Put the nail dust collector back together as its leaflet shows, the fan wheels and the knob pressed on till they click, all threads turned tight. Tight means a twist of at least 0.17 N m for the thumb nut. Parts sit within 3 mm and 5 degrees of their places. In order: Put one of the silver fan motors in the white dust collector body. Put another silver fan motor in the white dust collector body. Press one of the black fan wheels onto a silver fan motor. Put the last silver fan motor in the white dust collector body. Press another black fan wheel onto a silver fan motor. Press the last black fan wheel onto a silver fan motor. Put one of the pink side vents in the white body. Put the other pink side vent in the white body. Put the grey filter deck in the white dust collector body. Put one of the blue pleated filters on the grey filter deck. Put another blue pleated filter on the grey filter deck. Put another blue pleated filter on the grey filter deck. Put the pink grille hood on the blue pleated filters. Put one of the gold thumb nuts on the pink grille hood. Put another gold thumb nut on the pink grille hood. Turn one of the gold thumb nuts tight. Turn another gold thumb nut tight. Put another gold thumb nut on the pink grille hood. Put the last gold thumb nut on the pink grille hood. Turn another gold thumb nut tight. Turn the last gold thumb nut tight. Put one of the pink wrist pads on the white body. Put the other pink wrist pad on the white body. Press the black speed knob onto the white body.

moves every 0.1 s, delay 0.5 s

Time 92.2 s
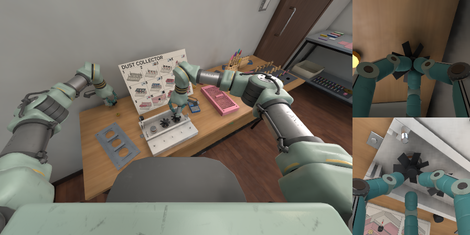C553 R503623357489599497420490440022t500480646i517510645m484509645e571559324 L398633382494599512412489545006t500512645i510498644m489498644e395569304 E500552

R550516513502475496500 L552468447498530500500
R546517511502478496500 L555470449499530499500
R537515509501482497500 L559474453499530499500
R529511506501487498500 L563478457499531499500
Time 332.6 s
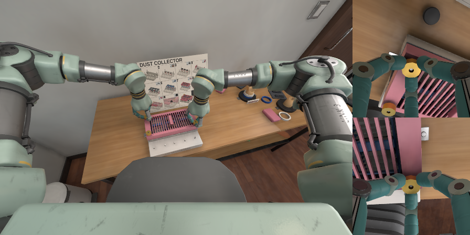C553 R526621336500600500586500449017t500483645i515507645m485508645e593548318 L461622345500600501554499584017t500517645i514492645m485492645e405535312 E500552

R499497498500582500500 L500497498500582501500
R499497499500582500500e499527498 L500497498500582501500
R500497499500582500500 L500497498500582501500
R500498499500582500500 L499497498500582501500e507491501
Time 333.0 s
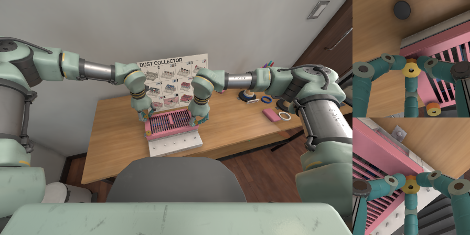C553 R526621336500600500521500402017t500483645i515507645m485508645e593554317 L461622345500600501599499517017t500517645i514492645m485492645e406533312 E500552

R500498499500582500500 L499497498500582500500
R500498499500582500500t500516491i477489485m522486485 L499497498500582500500
R500497499500581500500t500513493i480492488m518488488 L499497499500581500500
R500497499500578500500t500511495i484493491m515490491 L499497499500578501500t500485492i480510488m520511487
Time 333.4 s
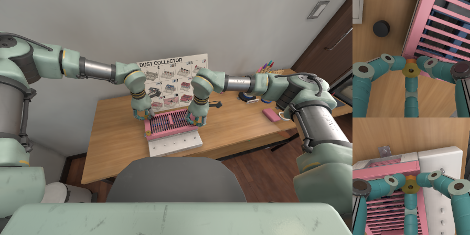C553 R526621336500600500441500419017t500483645i514507645m485508645e594561317 L462622345500600501579500438017t500516645i514492645m485492645e407530312 E500552

R500497499500561500500t500504498i494497497m506496497 L500497499500561501500t500495498i493504497m507504497
R500498499500541500500t500499500i501500500m499500500 L500497499500541501500t500501500i501500500m499500500
R501498499500522500500t500498500i502501500m499501500 L500497499500522500500t500502500i502499500m498499500
Rt500497500i502501500m498501500 Lt500503500i502499500m498498500
